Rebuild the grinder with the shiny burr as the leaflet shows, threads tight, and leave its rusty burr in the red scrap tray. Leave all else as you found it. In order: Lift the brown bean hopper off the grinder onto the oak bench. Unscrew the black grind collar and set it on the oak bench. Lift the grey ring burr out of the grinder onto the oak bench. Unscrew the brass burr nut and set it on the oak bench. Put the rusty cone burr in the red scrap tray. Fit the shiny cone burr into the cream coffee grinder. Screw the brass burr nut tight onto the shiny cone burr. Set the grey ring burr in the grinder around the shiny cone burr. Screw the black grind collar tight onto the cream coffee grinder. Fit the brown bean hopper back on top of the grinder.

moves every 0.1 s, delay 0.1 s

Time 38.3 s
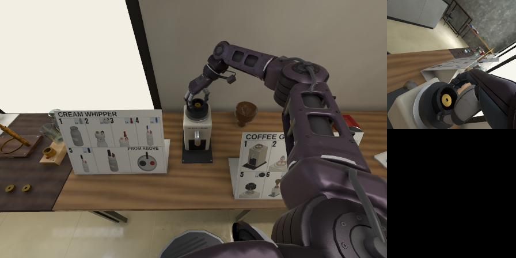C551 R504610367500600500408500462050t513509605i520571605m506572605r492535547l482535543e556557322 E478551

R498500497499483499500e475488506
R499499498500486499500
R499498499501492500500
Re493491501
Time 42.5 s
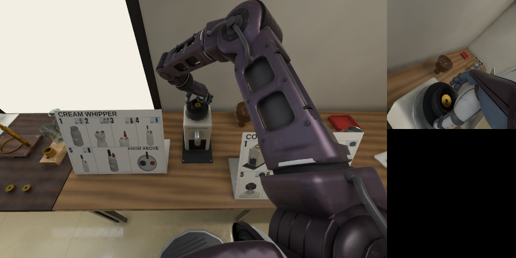C551 R504610368500600500597500524070t513498604i520581605m505581605r492534555l482533550e523532321 E478551

Rt500506500i500493500m500494500
hold
Rt500505500i500493500m500495500
Rt500505500i500494500m500495500
Rt500505500i500494500m500495500
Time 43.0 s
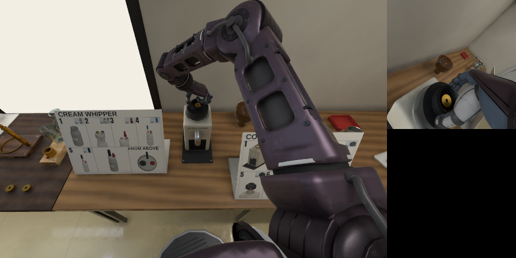C551 R504610368500600500597500524057t513504604i520573605m505574605r492534555l482533550e523532321 E478551

Rt500505500i500499500m500495500
Ri500498500m500499500
Rt500517499i500491500m500493499r500500498l500500499
Rt501529496i499484499m500487498l500500498
Rt502534493i499482498m500484497r500500497l501500498
R499499499500490500500t502534492i498481497m500483496l501500498
R499499499500470500500r500500498l501500498
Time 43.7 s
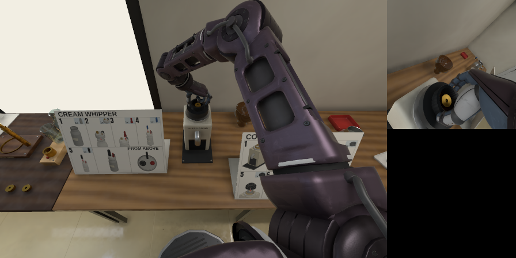C551 R504610368500600500597500524051t513508605i520571605m505571605r492534553l482533548e523532321 E478551

R500499499500453500500r500500498l500500498
R500499498500446500500r500500498l500500498e549494500
R499499498500444500500e565511502
R499499498500444501500r500500498l500500498e572526500
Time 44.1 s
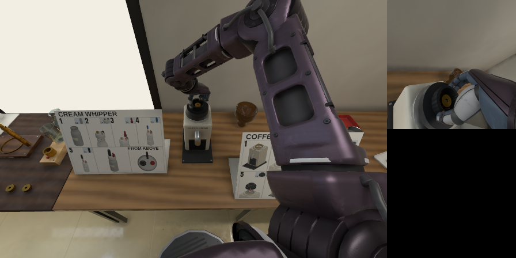C551 R504610368501600499564500577050t514508605i520571605m505571605r492533551l482533545e541529321 E478551

R499498498500444501500e570534495
R499498499501444500500e563537490
R499498499501445500500r500501498l500501499e551529487
R499498499501447500500
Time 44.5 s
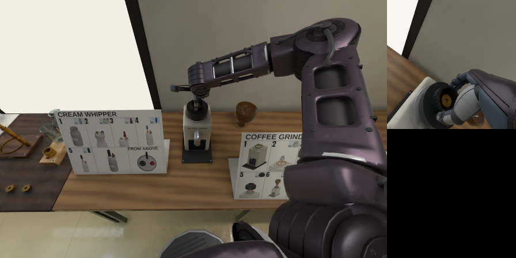C551 R503610367501600499501501600050t514508605i520571605m505571605r492533549l482533544e560539319 E478551

R499498499500449500500
R500498499500454500500
R500498499500459501500t501534491r499501499l500501499
R499498499501461500500
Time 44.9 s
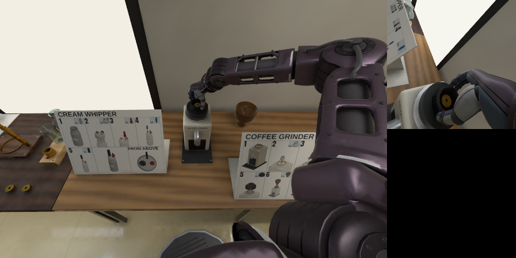C551 R503610367501600499437501578050t514508605i520571605m505571605r492534548l482534543e570543315 E478551

R499498500501460500500
R499498500500458500500
R499498499500454500500
R499498499500449500500t499534492r500501500
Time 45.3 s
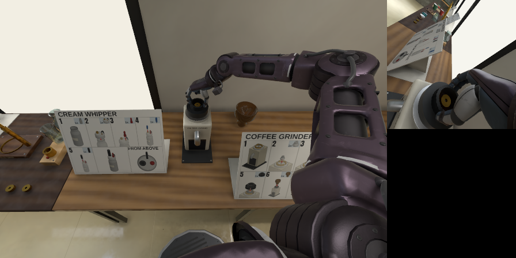C551 R503610368501600500404501527050t515508605i520571605m505571605r491535547l482535542e568552317 E478551

R499498499500454500500
R499498499500467501500
R499498498500478500500
R499498498500483499500t498534491
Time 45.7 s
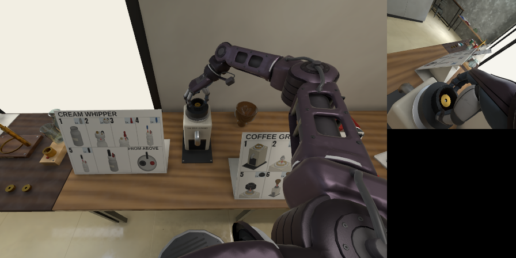C551 R504610368500600500403500477050t515508605i520571605m505571605r491536547l482535542e560556321 E478551

R499498499500483499500e480498505
R499499498499483499500e477494506
R498499498499483499500
R499498499500487499500
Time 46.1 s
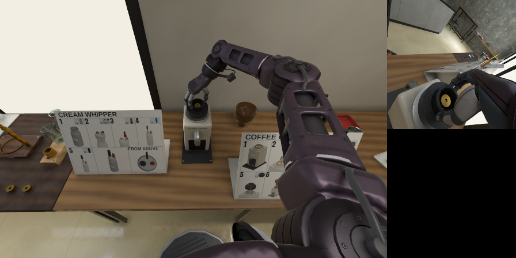C551 R503610368500600500412500453050t514508604i520570605m505571605r491536547l482535542e550555324 E478551

hold
Re492490501
hold
hold
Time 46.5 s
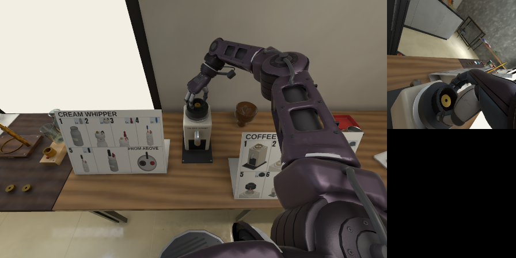C551 R503610368500600500416500446050t514508604i520571605m505571605r491536547l482535542e547552324 E478551

Rt498534492
Rt498524496i499487499m500488498
R499498499500500499500t499507500i500496500m500496500
R499498499500503499500t500499500i500501500m500501500
R499499498500510499500t500497500i500503500m500503500
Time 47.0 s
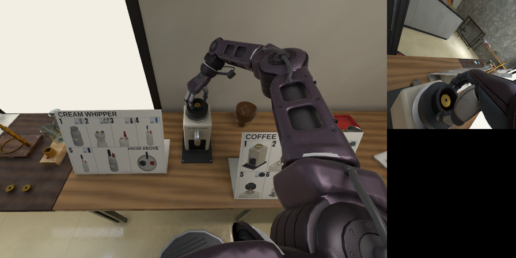C551 R503610368500600500415500447053t514506605i521572605m505572605r491536547l482535542e547551324 E478551

R499499498500519499500t500495500i499505500m500505500
R500500498500536499500t499488499i499513500m500512500r500500501l500500502e541497489
R501499498500550500500t499491500i499508500m500508500r500498505l500499503
R501498498500556500500t499496500i500502500m500503500r500499504l501498505
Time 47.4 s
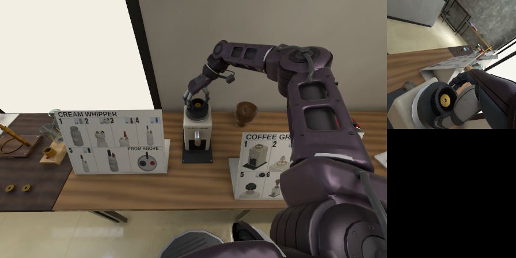C551 R504610368501600500401501489074t513496604i520583605m505582606r491535549l481535544e561549320 E478551

R499498497500555500500t499502500r500498504l500499503e526471485
R497499498501546501500r500499504l501498503
R497499498501535502500r500500504l501499502
R499499499500528501500r500500502l501499502
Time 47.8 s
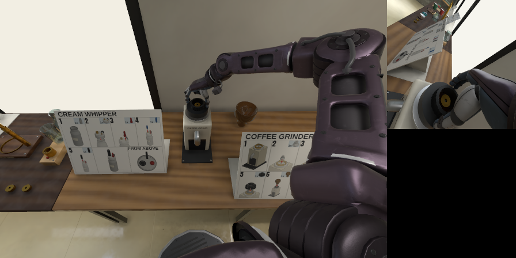C551 R503610368501600500411501546070t512498604i520581606m505581606r492533553l482533548e567540316 E478551

R500499499499526500500r500500501l500500501
R500499498499527500500r500500501e496490499
R499500498500529500500l500501501e504504500
R499500499501532500500e506514502
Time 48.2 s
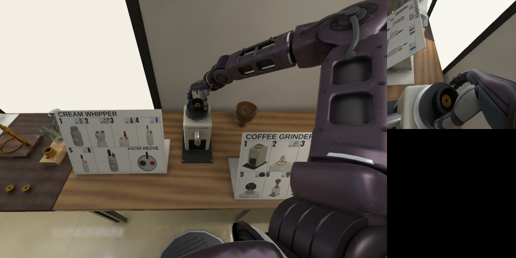C551 R504610367501600499437501578070t512498604i520581606m505581606r492534555l482532549e564531316 E478551

R499499501501533500500e505518503
R499498501501540500500e500523506
R499498500501550500500e487524511
R499499499501558500500
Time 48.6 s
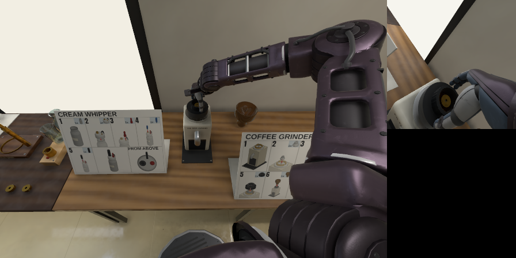C551 R503610368501600499487501599070t512498604i520581606m505581606r492534556l482533550e563539318 E478551

R499500499500561500500e456498514
R498501499500561500500e441481511
R499500499500560499500e433475506
R500499499500561499500e431479501
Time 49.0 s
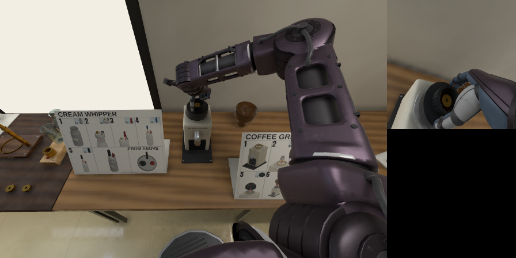C551 R503610368500600499564501577070t512498604i520581606m505581606r492534556l482533550e543535323 E478551

R501498499500561499500e431485496
R500498499501547500500e447491494
R498497499501523500500
hold
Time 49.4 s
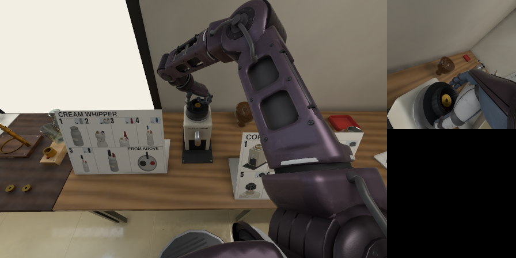C551 R504610368500600500596500526070t512498604i520581606m505581606r492534556l482533550e525532321 E478551

R501499499500501500500
hold
hold
Rt500506500i500496500m500496500
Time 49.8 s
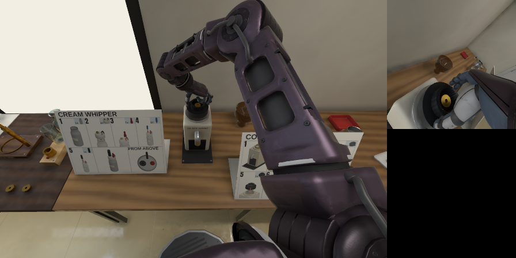C551 R504610368500600500597500524070t512498604i520581606m505581606r492534556l482533550e523532321 E478551

hold
Rt500506500i500496500m500496500
Rt500506500i500496500m500495500
Rt500506500i500496500m500495500
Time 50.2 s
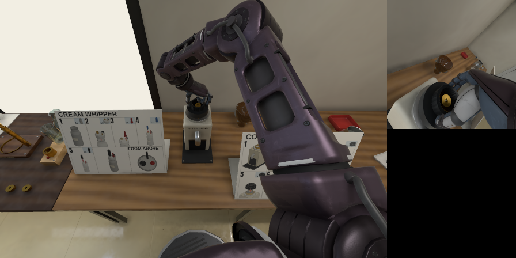C551 R504610368500600500597500524058t512505604i520575606m505576606r492534556l482533550e523532321 E478551

Rt500505500i500496500m500495500
Rt500499500i500496500m500495500
Rt500502500i500501500m500499499
Rt501515499i499494500m500494499r500500499l500500499
Rt502529495i499489499m500488497r500500497l500500498
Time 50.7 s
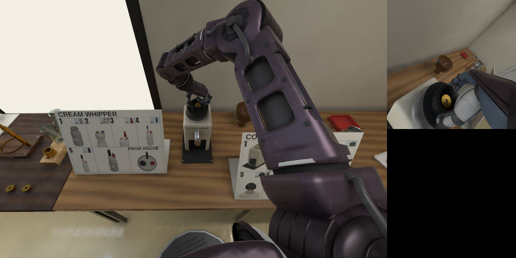C551 R504610368500600500597500524054t512506604i520573606m505572605r492534556l482533550e523532321 E478551

R499498499500495500500t503535492i499484498m500484496l501500498
R500498499500477499500l501500498
R500498499500457499500t503534491i499482498m500482496r500500498l501500498
R500498499500446500500r500500498e545490499
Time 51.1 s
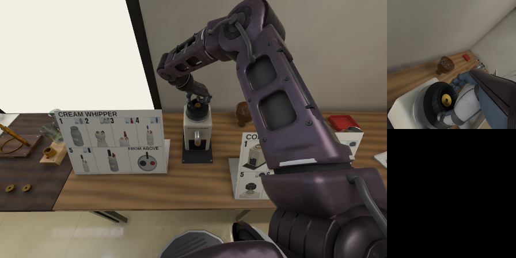C551 R504610368500600500594500535050t512509604i520572605m505572605r492534553l482533548e525530321 E478551

R500498499500443500500r500500498l500500498e562507502
R499498499500443501500e570522501
R498498499501443501500r500500498l500500498e572531496
R498498499501443501500e566535491
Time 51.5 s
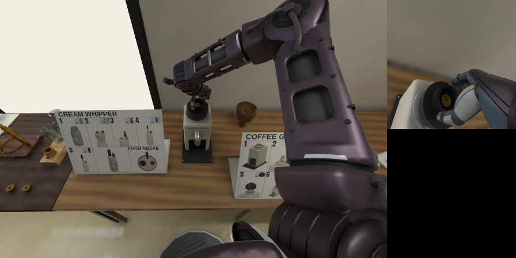C551 R503610367500600499536501593050t513509604i520572605m505571605r492534551l482533546e552534320 E478551

R499498499501444500500e556531487
R499498499501446500500r500501498l500501499
R499498499500448500500
R498498499500452500500
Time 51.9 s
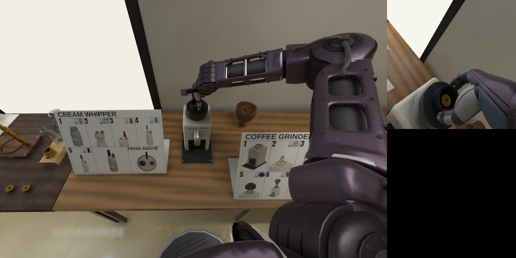C551 R503610367501600499462501592050t513509604i520572605m505571605r492534549l482534544e569542316 E478551

R498498499501458500500
R498498499501461500500
R499498500501460500500
R499498499500458500500
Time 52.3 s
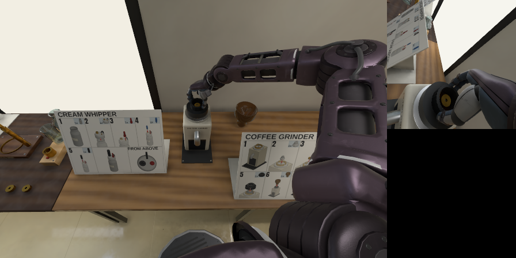C551 R503610368501600500418501557050t513508604i520571605m505571605r492534548l482534544e571546315 E478551

R499498499500456500500t501535491r500501499l500501499
R498498499500450500500
R498498498500451501500
R498498498500463501500
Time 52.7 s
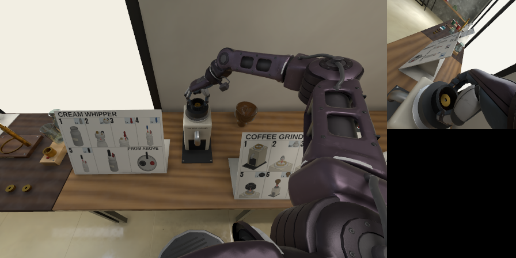C551 R503610368501600500400501497050t514508604i520571605m505571605r492535547l482535543e563555320 E478551

R498498498500476500500t499535491m500484497r499501500
R499498497500482499500
R499498497500483499500
R499498498499483499500e478497506
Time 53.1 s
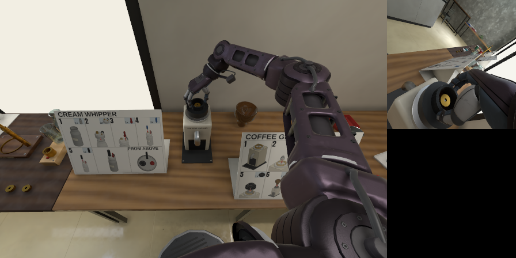C551 R503610368500600501407500464050t513508604i520571605m505571605r491536547l482535543e555557322 E478551

R498499497499483499500
R498498498500486499500
R499498498500491499500
Re489487502
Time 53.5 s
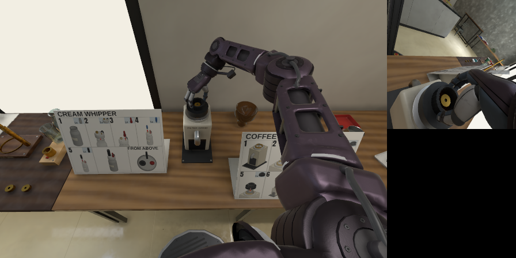C551 R503609368500600500415500447050t513508604i521571605m505571606r491536547l482535543e548553324 E478551

hold
hold
hold
R499498498500501499500t499530494i498485499m500486497
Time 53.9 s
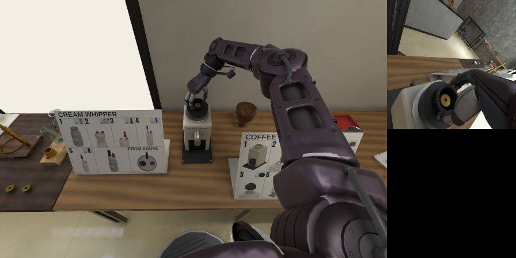C551 R503610368500600500416500445050t513509604i521571605m506571606r491536547l482535543e547551324 E478551

R499498498500503499500t499513499i499494500m500494499
R499498498500509500500t500499500i500501500m500501500
R499499498500518500500t500498500i500503500m500503500
R500499498499535499500t501496500i500505500m500505500e539496490
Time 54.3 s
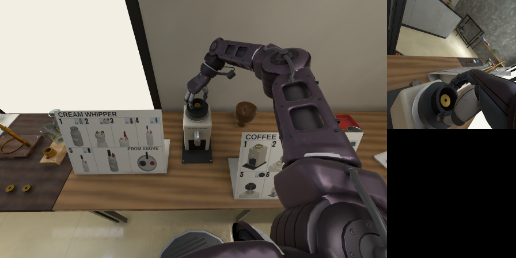C551 R503610368500600501413500450053t513507604i521572606m506572606r491536547l482535543e549551324 E478551

R500499498499549499500t501488499i500512500m500512500r500500501l500499503
R500498498501556500500i499508500m500507500r500498505
R499499497501555500500t500495500i499502500r500499504l501498505
R498499497500546501500l500500503e511466489
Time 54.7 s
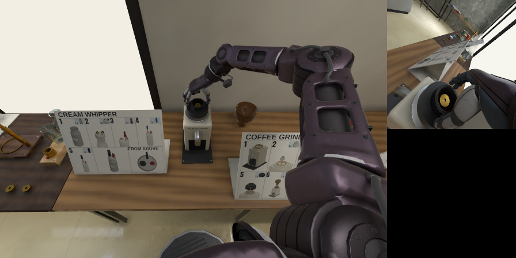C551 R503610368501600500400501507073t513496604i521583606m506581606r491535549l481534545e564547318 E478551

R497499498500535501500t500503501r501499503l500500502
R499499499500528500500l500500501e490468496
R500499499500527500500r500499503l500500501e492478497
R500499498500527501500l501499502e496489498
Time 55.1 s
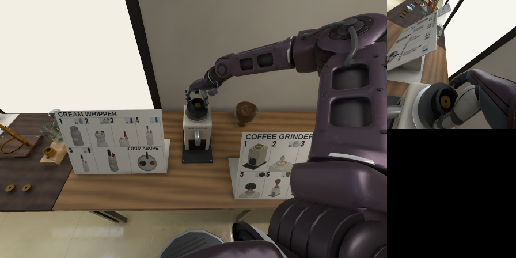C551 R503609368501600500420501560071t513498605i520580606m506581606r492534554l482533548e564531315 E478551

R499499498500529500500e501501500
R499499499500531500500e504511502
R499499501501533500500e506518503
R499499501501539500500e500522506
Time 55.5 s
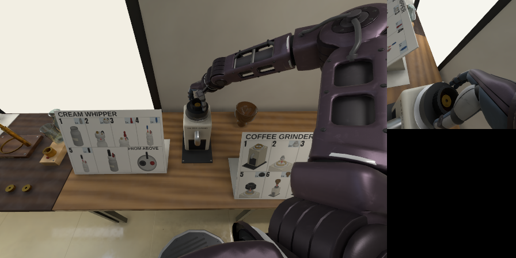C551 R503610367501600499450501587070t513498605i520580606m506581606r491533555l482533550e565534316 E478551

R499499500501549500500e490524510
R499499499500557501500
R499500499500561500500e457499514
R499500499500560499500e442481511
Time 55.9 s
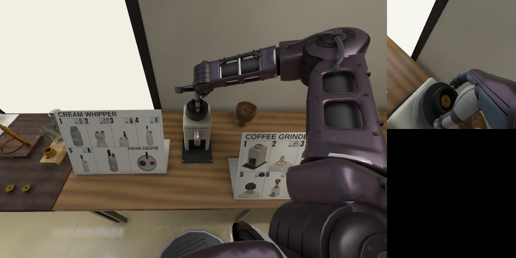C551 R503609368499600499516501599070t513498605i520580606m506581606r491533555l482533550e556540321 E478551

R499500499500560499500e434474506
R500499499500561499500e432479501
R501499499500561499500e431485496
R500498499501548500500e447491494
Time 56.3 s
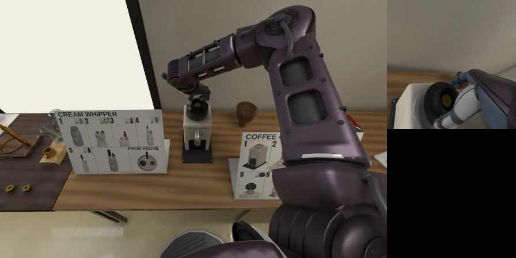C551 R504610368500600499584501555070t513498605i520580606m506581606r491533555l482533550e530532322 E478551

R498497499502525500500
R499498499501508500500
R501499499
hold
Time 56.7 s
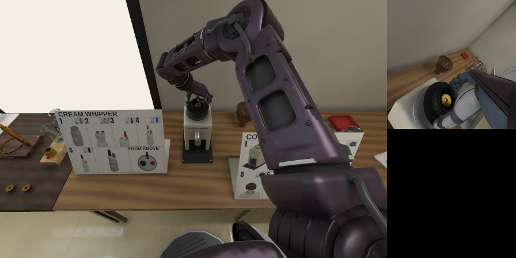C551 R504609368500600501597500524070t513498605i520580606m506581606r491533555l482533550e523531321 E478551

hold
hold
Rt500504500i500497500m499496500
hold
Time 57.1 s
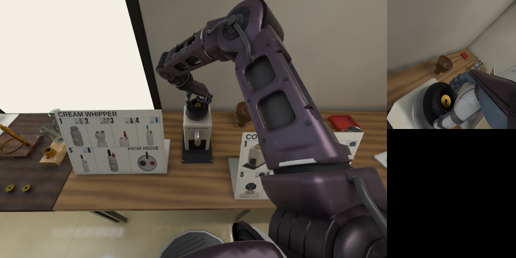C551 R504610368500600501597500525070t513498605i520580606m506581606r491533555l482533550e523531321 E478551

Rm500496500
Rt499503500i500498500m500495500
Rt499503500i500498500
Rt500503500m500495500
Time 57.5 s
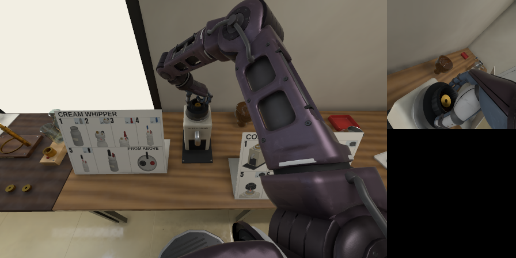C551 R504610368500600501597500525061t513503605i520577606m505575606r491533555l482533550e523531321 E478551

Rt500503500i500498500m500495500
Rt500503500i500498500m500495500
Rt500503500m500500499
Rt500498500i500498500
Ri500498500
Ri500498499
Ri500498499
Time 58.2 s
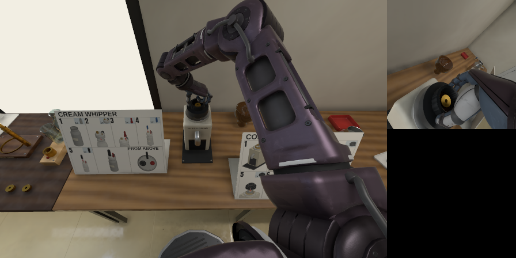C551 R504610368500600501597500525057t512504605i520573605m505573605r491533555l482533550e523531321 E478551

Rt500504500i500499500m500497500
Rt501518499i500493500m500491499r500501498l500500499
Rt502530496i499487500m500486498r500500497l500500498
Rt502532494i499485499m500484497l501500498
Rt502533492i499482498m500481496r500500498l501500498
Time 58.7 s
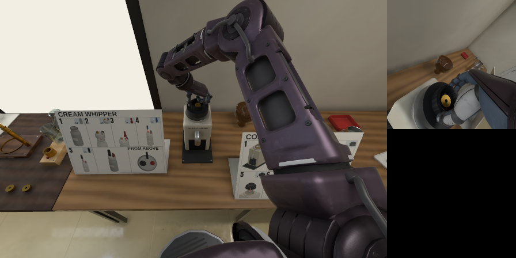C551 R504610368500600501597500525051t513508605i520572606m505571605r492534553l482533548e523531321 E478551

R499499499500489499500r500500498l501501498
R499498499500469499500r500500498
R499498499499452500500r500500498l500500498
R499499499499444500500e549492499
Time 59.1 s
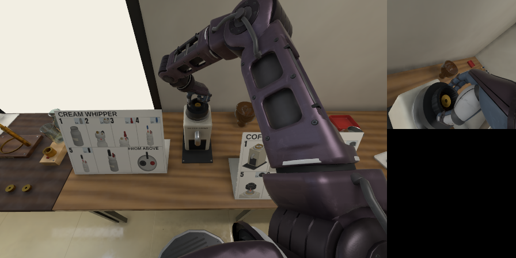C551 R504610368500600500582500557050t512508605i521571606m505571605r492534551l483533546e529527320 E478551

R499499498500444500500i498483498r500500498l500500498e564509501
R498498498500444501500e572525500
R498498499500444501500e571534495
R498498499500444501500e564536490
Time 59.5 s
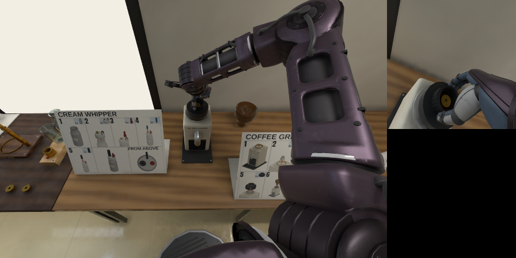C551 R503610367500600499528501596050t513508605i521571606m505571605r492534549l482533544e547531320 E478551

R499498499501445500500r500501499l500501499e553532487
R499498499501446500500
R499498498500450500500
R499498498500454500500
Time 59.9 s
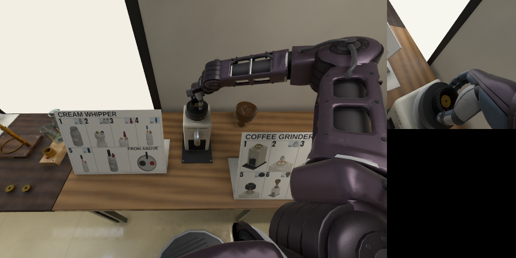C551 R503610367501600499448501586050t512508605i521571606m505571605r492534548l482534543e570543315 E478551

R499498499500458500500t503533493r500501499l500501499
R499498499501459500500
R499498499501458500500
R499498499500456500500
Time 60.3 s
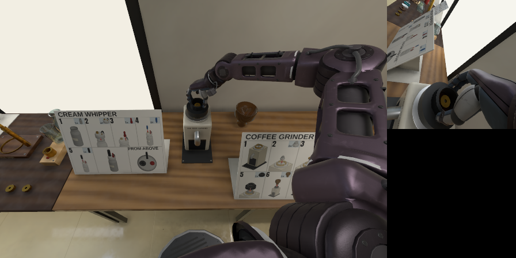C551 R503610368501600500410501544050t515507605i521570606m505570605r492535547l482535542e571548315 E478551

R499498499500451500500
R499498498500448500500t499534492m500484496r499501500
R499498498500457500500
R499498498500471500500
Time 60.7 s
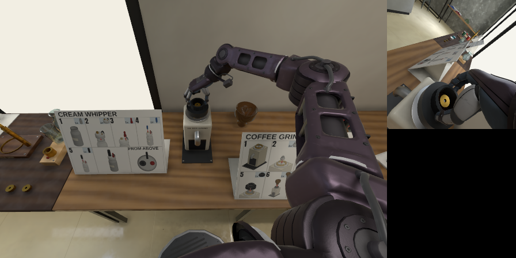C551 R503609368500600500402500482050t516507605i521570606m505570605r491536547l482535542e561556320 E478551

R499498498500481500500
R499498498500483499500
R499498498500484499500t498534492e481497505
R499499498500484499500e479490505
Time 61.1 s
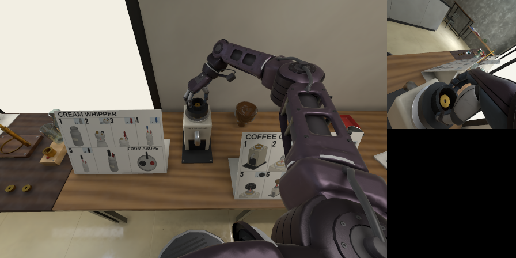C551 R503609368500600500409500459050t515507605i521570606m505570605r491536547l482535542e554557322 E478551

R499499498500484499500
R500498499500489499500
R500498499501495500500
Re495491500
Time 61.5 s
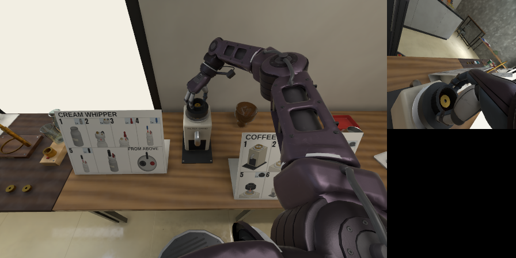C551 R503610368500600500416500446050t514507605i521570606m505570605r491536547l482535542e547553324 E478551

Rt498533492m501483496e496494500
Re496494501
hold
hold
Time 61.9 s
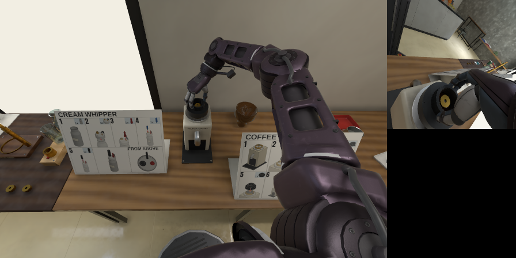C551 R503610368500600500416500445050t513508605i521570606m506570605r491536547l482535542e547552324 E478551

hold
R499498499500501499500t499521497i498490499m500489498
R499498499500503499500t500503500i500498500m500498500
R499498499500509500500t500498500i500502500m500502500
R500499499500518500500t500497500i500504500m500504500
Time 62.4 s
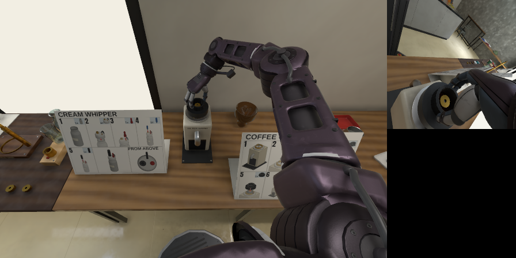C551 R503609368500600500415500447052t513506605i521571606m506571606r491536547l482535542e547551324 E478551

R500499498500535499500t500492499i500508500m500508500r500499501l500499501e541496489
R500499498500549499500t500489499i499511500m500510500l501498502
R500498498501556500500t500493500i499505500m499506500r500499505l500499503
R499499498501556501500t500498500r500499504l501498504
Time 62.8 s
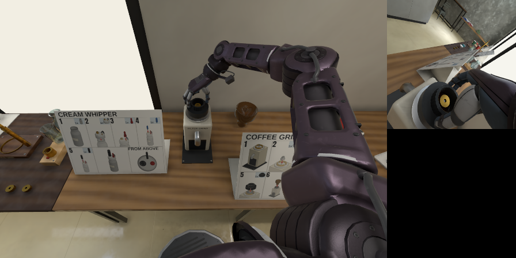C551 R503610368502600500401502487068t513499604i521580606m506579606r491535548l482534543e560548320 E478551

R498499498501547501500t500502501l500499505e511466489
R497499498500536501500t500502500r500498503
R499499499500529501500r500499503e490468496
R500499498500527501500t500501500r500500502l501500501e493480497
